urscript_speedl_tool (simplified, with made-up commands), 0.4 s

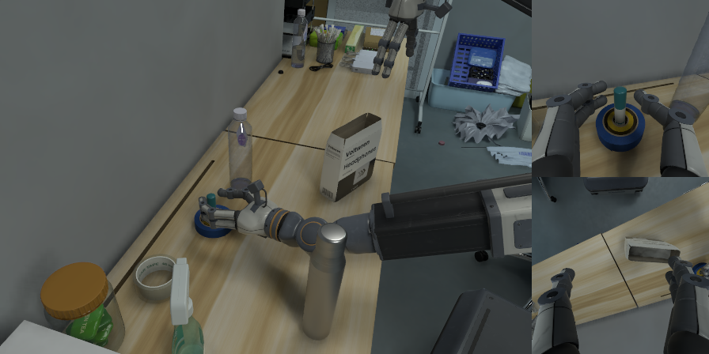R 291 324 867, 0 100 0, -62 0 -78, 126, tips 0 -75 146, 12 74 147, -12 74 147. L -91 554 656, -80 14 58, 59 4 81, 37, tips 0 28 146, 12 -27 146, -12 -27 147. Camera 628, 2 60 80, 100 -3 0

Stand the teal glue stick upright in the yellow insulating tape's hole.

right: speedl(in_tool([0.000, 0.000, 0.000, 0.00, 0.00, 0.00]), a=5)
right: rq_move(0)
right: set_thumb([0.000, 0.000, 0.000])
right: set_index([0.000, 0.000, 0.000])
right: set_middle([0.000, 0.000, 0.000])
left: speedl(in_tool([0.179, -0.006, -0.024, 0.00, 0.00, 0.00]), a=5)
left: rq_move(179)
left: set_thumb([0.000, 0.000, 0.000])
left: set_index([0.000, 0.000, 0.000])
left: set_middle([0.000, 0.000, 0.000])
